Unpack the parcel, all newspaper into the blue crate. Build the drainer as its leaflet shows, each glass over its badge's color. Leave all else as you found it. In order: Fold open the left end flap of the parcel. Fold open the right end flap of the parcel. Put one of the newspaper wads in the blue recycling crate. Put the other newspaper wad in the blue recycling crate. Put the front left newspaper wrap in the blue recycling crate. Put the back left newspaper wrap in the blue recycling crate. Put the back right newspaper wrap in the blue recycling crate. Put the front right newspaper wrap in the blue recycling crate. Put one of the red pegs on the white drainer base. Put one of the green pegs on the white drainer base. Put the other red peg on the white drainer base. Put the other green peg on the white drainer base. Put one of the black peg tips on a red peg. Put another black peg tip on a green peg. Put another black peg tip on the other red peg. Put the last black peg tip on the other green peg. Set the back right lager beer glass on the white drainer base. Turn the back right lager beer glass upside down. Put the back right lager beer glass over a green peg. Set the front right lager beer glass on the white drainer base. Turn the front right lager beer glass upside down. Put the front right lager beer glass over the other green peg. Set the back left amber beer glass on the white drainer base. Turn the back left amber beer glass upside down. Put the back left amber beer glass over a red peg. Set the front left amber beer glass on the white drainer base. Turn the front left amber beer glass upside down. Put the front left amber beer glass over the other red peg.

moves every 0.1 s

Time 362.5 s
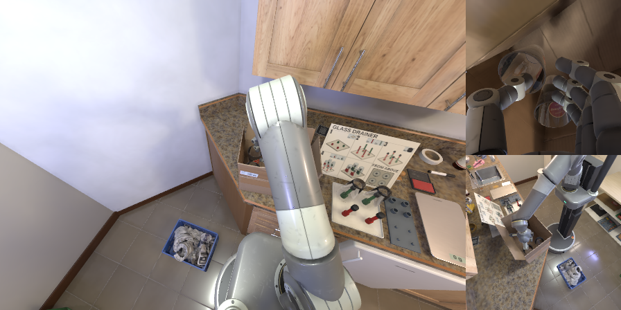C553 R539691397494600506569508428031t500471676i530526678m500526678r470526678e521555321

R501521500t500502500i500499500m500499500r500499500
R500521500t500507498i500497499m500497499r500497499
R500520500t500501500i500499500m500499500r500499500
R500512500t500505498i500497499m500497499r500497499
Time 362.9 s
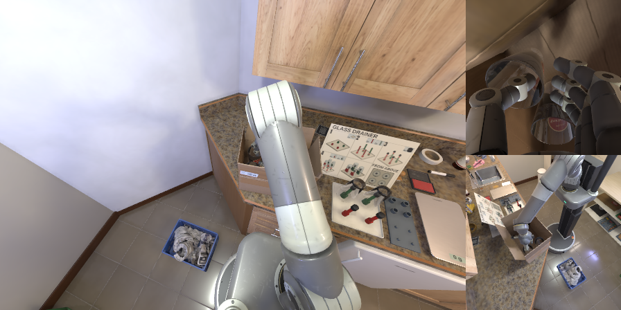C553 R539699397494600506569509428024t500476675i530524678m500523677r470524678e521560325

Rt500500501i500501500m500501500r500500501
Rt500504500i500499500m500499500r500498500
Rt500499501i500500501m500501501r500500501
Rt500506498i500496500m500496500r500496499
Rt500503501i500496501m500496501r500495500
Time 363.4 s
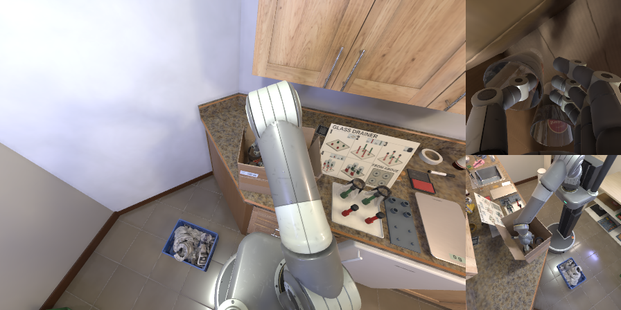C553 R539700397494600507569509428022t500478675i530523678m500523678r470522678e521561326

Ri500496500m500496500
Rt500502501i500496500m500496500r500496500
Rt500504500i500495500m500495500r500496500
Rt500505500i500495500m500495500r500495500
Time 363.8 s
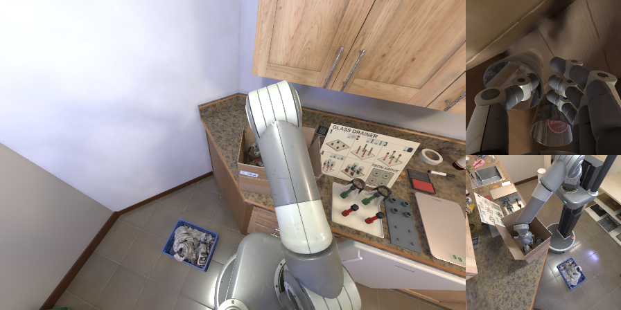C553 R539700397494600507569509428013t500481676i530517678m500517678r470517678e521561326

Ri500495500m500495500
Rt500504500i500495500m500495500r500495500
Rt500505500i500495500m500495500r500495500
Rt500500501i500495500m500495500r500495500
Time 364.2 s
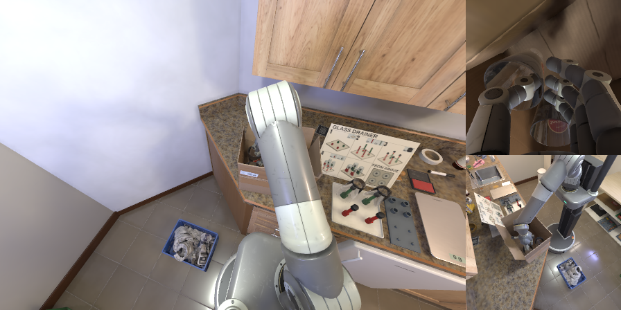C553 R539700397494600507569509428003t500486676i530512678m500512678r470511678e521561326

Rt500499500i500495500m500495500r500495500
Rt500506497i500498499m500497499r500498499
Rt500514493i500495497m500495497r500496497
Rt500520491i500493496m500492496r500494496
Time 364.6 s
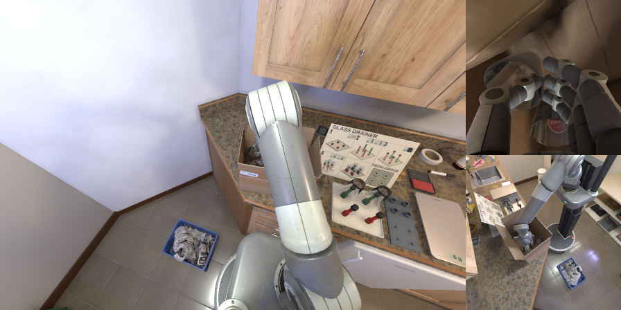C553 R539700397494600507569509428000t500487675i530507677m500510678r470507677e521561326

Rt500517492m500491496
Rm500488495r500496498
Ri500496498m500486494r500497499
hold
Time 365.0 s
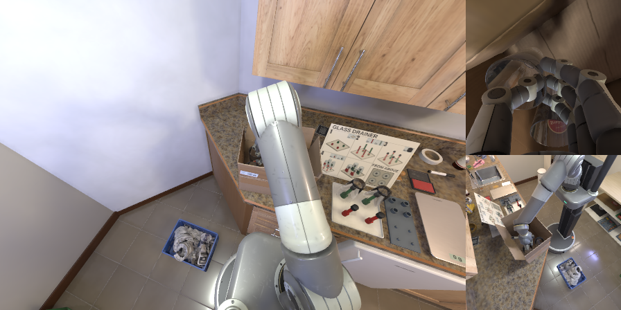C553 R539700397494600506569509428000t500491674i530503675m500512678r470503675e521561326

Ri500497499
hold
hold
R500498500
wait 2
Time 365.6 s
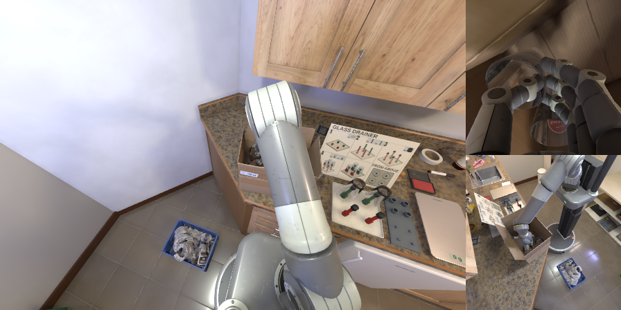C553 R539700397494600506569509428000t500491674i530503675m500511678r470503675e521561326

hold
R500486499
R501472499
R501462499501500501500
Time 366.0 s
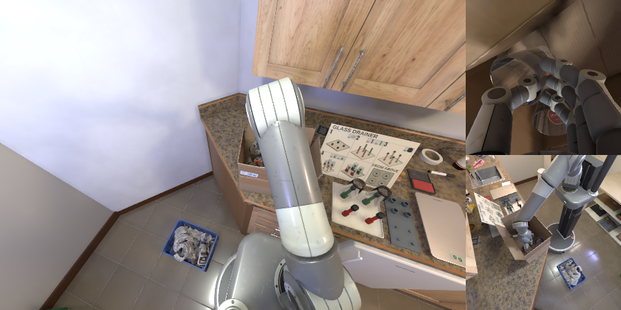C553 R539692396494600507569509428000t500490675i530503675m500512678r470502675e521557323

R501456498502500502500
R502452498502500503500
R503449497503500503500
R503447497503500503500
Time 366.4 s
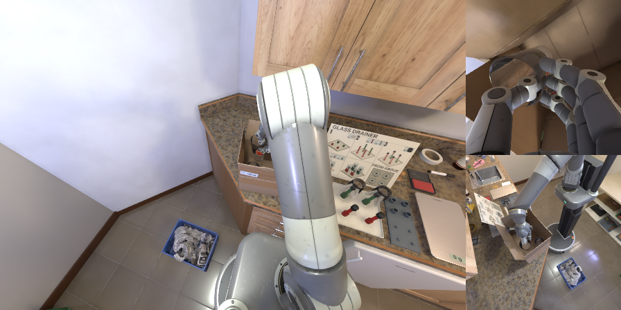C553 R540670396490599511568515428000t500490675i530503675m500512678r470502674e524546312

R503446496503500503500
R503447496503500503500
R503447497503500504500t500514494i500496498m500485494
R503447497503500504500
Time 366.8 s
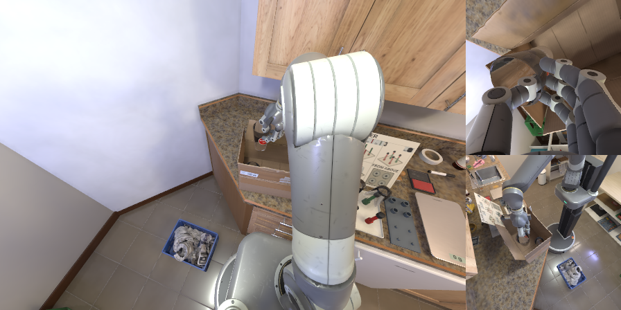C553 R541647394486598516567522429000t500490675i530503675m500512678r470502674e529535299

R504447497503499503500
R504448496503499503500
R506451495503499504500
R513460490502496503500
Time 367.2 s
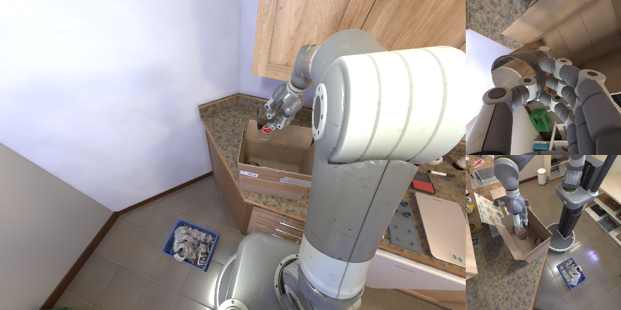C553 R544625392481596521567528432000t500490675i530502675m500512678r470502674e535529287

R522470485501492502500
R530482478501488501500t500515493m500484494r500498500
R537492473500484501500
R541497470500482501500
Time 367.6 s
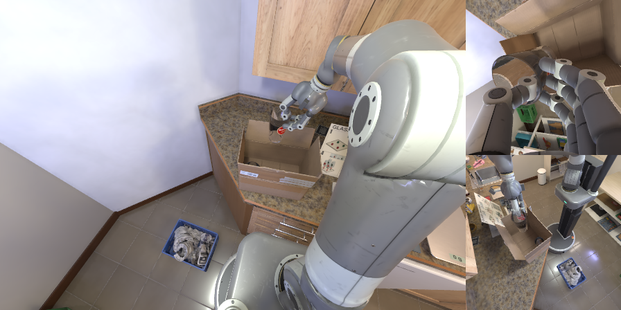C553 R558619382476596517579530447000t500490675i530502675m500512678r470502675e542526281

R543498470500482501500
R543499469499482500500
R542500469499482500500
R542500469500482500500
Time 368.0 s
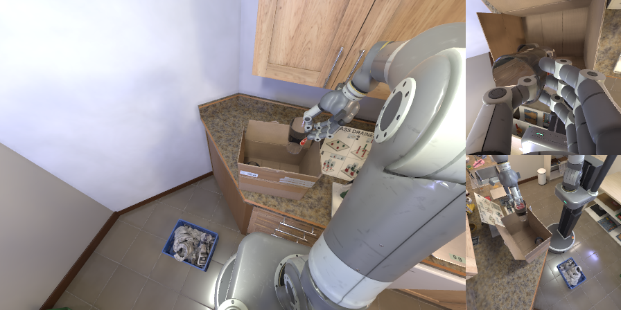C553 R576619368472596510591530471000t500490676i530502675m500512679r470502675e548525279

R543500469500482500500
R543499469499482500500
R543499469499482500500
R543500469499481500500
